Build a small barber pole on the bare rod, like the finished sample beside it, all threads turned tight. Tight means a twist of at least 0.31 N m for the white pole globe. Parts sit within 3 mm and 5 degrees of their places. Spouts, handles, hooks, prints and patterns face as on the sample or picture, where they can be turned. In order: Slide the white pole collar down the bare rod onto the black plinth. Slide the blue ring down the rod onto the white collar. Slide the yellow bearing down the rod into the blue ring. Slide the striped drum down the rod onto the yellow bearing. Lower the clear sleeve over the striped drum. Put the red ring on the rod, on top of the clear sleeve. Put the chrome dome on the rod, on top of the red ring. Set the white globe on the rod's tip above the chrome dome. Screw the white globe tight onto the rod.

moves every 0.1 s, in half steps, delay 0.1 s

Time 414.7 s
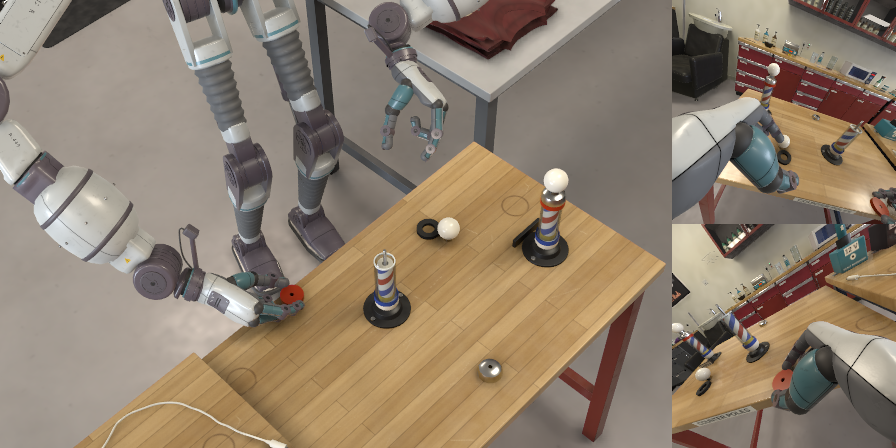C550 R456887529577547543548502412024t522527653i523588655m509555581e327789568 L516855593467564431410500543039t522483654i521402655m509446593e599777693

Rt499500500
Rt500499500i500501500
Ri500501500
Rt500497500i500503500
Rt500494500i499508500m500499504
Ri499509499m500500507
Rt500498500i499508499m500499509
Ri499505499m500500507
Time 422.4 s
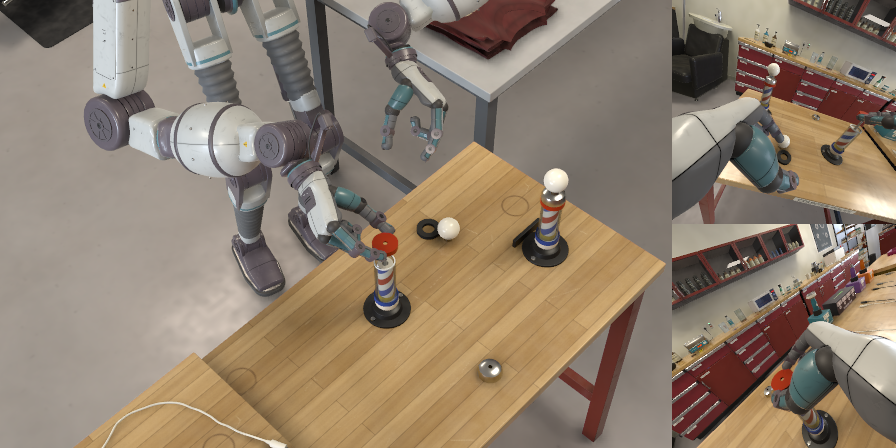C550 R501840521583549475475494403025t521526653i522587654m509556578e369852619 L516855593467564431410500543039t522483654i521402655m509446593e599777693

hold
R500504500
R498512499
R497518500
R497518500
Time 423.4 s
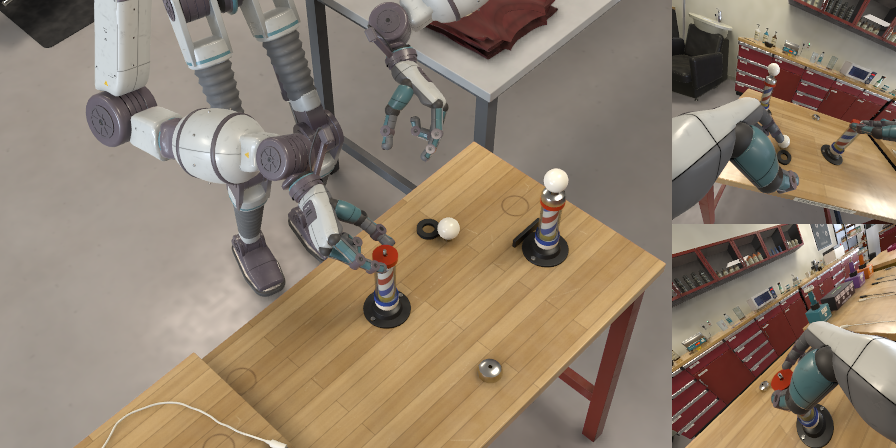C550 R501849521584549475475493403025t521526653i522587654m509556578e369853623 L516855593467564431410500543039t522483654i521402655m509446593e599777693

R500518500
hold
R500504500
R500500500
hold
Rt500509498i501492499
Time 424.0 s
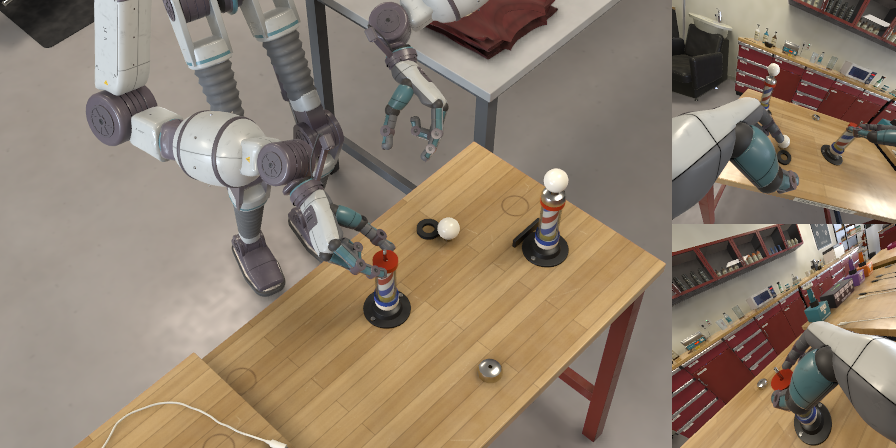C550 R501852521583549475475493403025t522526653i522587654m509556578e369853624 L516855593467564431410500543039t522483654i521402655m509446593e599777693

Rt500504500i500496500
R500498500t500499500i500501500 L499498502
hold
Rt500499500 L500498500498500499500
Rt500499500i500501500
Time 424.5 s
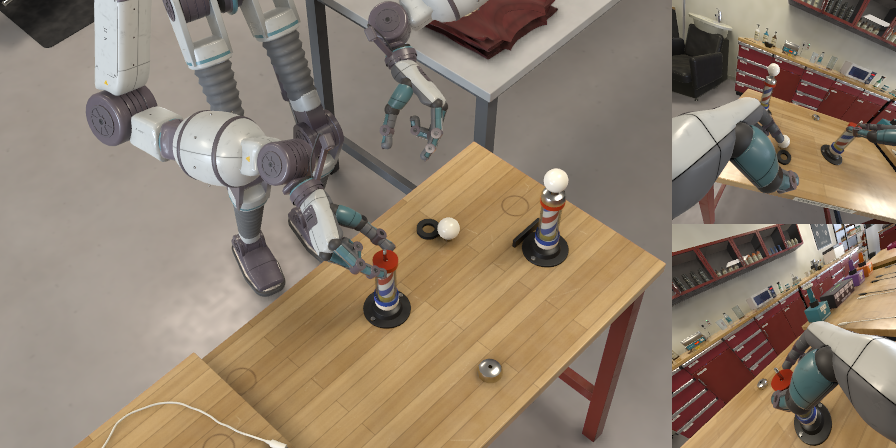C550 R501852521583549475475493403027t521525653i522589655m509556578e369853624 L516855593467564431410500543039t522483654i521402655m509446593e599777693

Rt501498500i500502500
Rt500494500i499506500m500499502
Rt500493500i499508500m500499507
R493496502t500495500
R485490506m500500507
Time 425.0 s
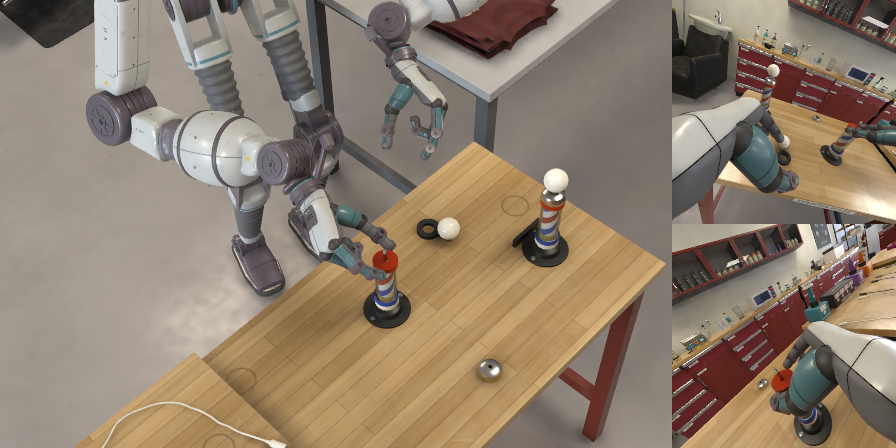C550 R501852521583549475475493403035t521520653i521594655m509555581e369853624 L516855593467564431410500543039t522483654i521402655m509446593e599777693

R479480511500502500500m500500507
R481470515500504500500m500499506
R503464512502506501500m500499505e513504503
R535460504502508501500e549508492
R564464489501510498500e590514488
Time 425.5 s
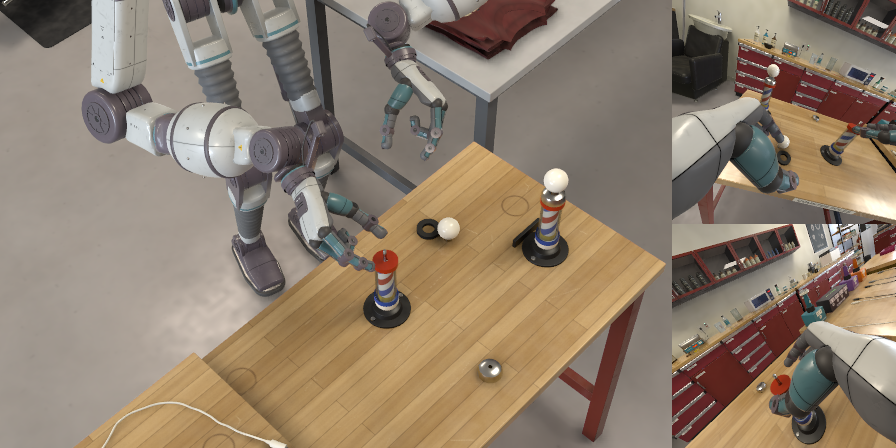C550 R498846524583549473473494404038t522517653i521598655m509554591e368853626 L516855593467564431410500543039t522483654i521402655m509446593e599777693

R585474474501512498500e615512485
R595486462503514500500e608498457
R594496453503514500500e582480422
R586516447503516500500e560468405
R578530441501516498500e559466416
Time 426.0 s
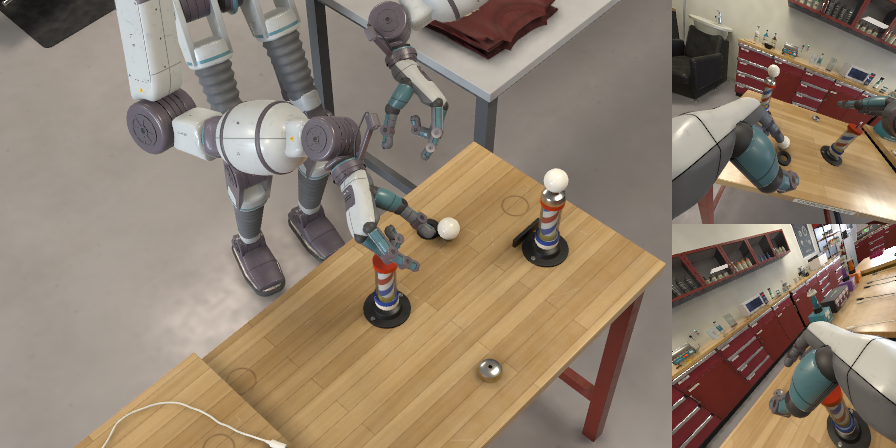C550 R520840517580549465462496408038t522517653i521598655m509554593e393854616 L516855593467564431410500543039t522483654i521402655m509446593e599777693

R569542439501514498500e555462421
R564556443503514500500e547456418
R552566442503514500500e546456427
R542574442503514500500e560468461
R536580447503514500500e571482489
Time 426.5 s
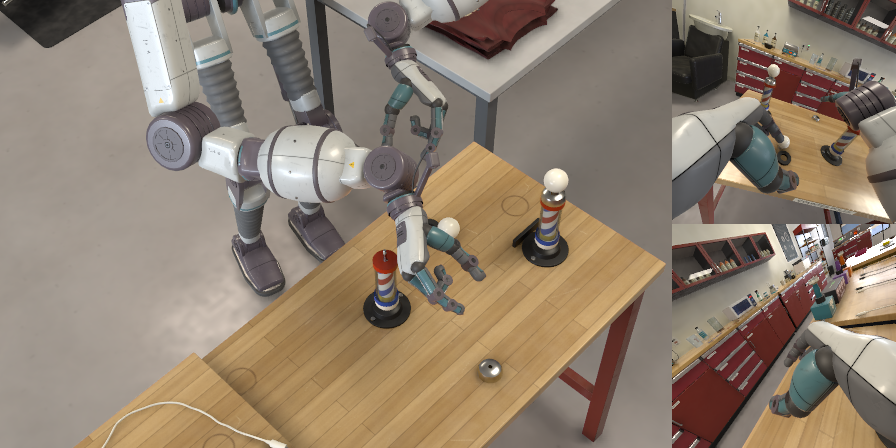C550 R538852500575549455449498414038t522517653i521598655m509554593e407843594 L516855593467564431410500543039t522483654i521402655m509446593e599777693

R532584451503514500500e577484501
R526584459503514500500e572484502
R520576467503512500500 L500500500
R510562480503510500500
R504540491502506501500
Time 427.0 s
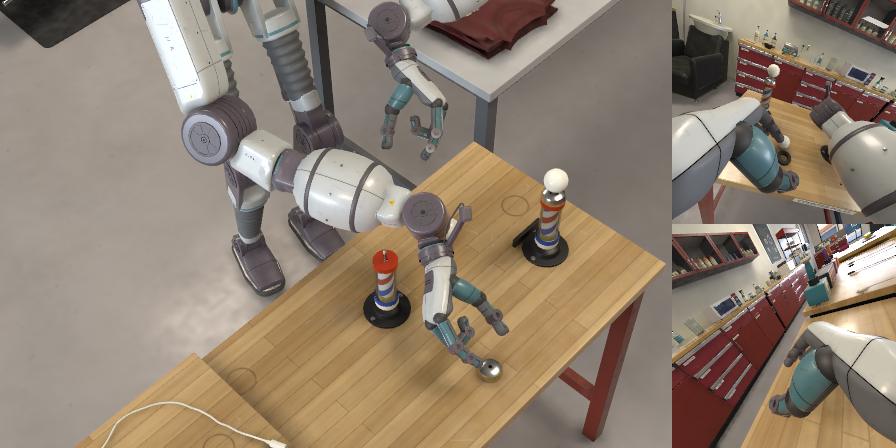C550 R546873487569549447439500421038t522517653i521598655m509554593e426838593 L516855593467564431410500543039t522483654i521402655m509446593e599777693

R500520497502504501500
hold
hold
hold
R500502500
hold
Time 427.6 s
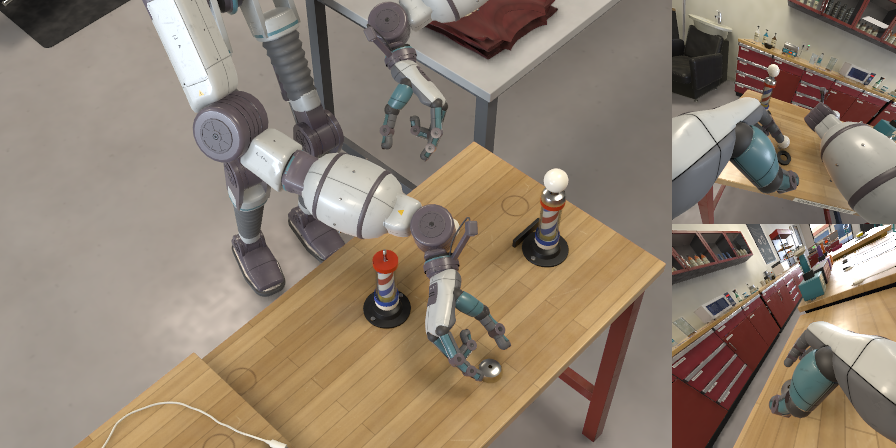C550 R547879486567550445437500423038t522517653i521598655m509554593e431837594 L516855593467564431410500543039t522483654i521402655m509446593e599777693

R500506500
R500514500501500498500
R500526500
R500534500503498500500t500501500i501499500
R500532500t500504500i501496500
